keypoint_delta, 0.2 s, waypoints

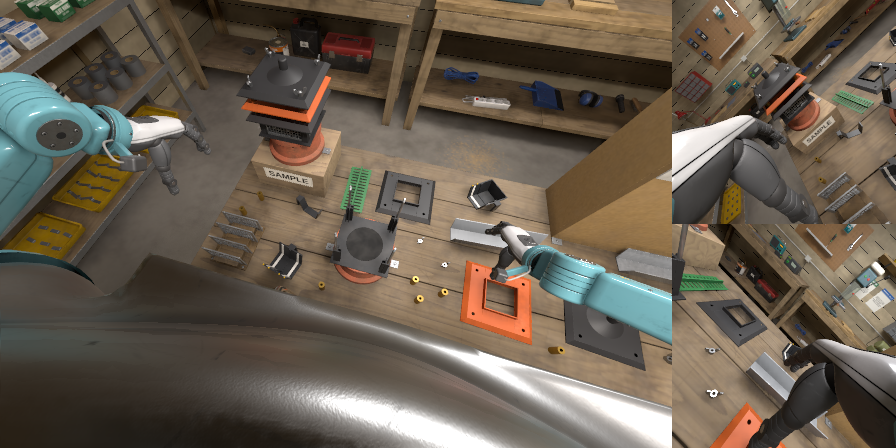R 396 604 240, 1 100 7, 18 -7 98, 96, tips 15 -12 123, 21 106 124, 4 106 125. L -291 392 337, 0 100 0, -27 0 -96, 93, tips 15 8 124, 24 -98 125, 6 -102 125. Base. Camera 757, 0 88 47, 100 0 0

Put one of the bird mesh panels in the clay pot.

R500500500 L499550511506500520494500480t500487500i500512500m500512500 B500500500
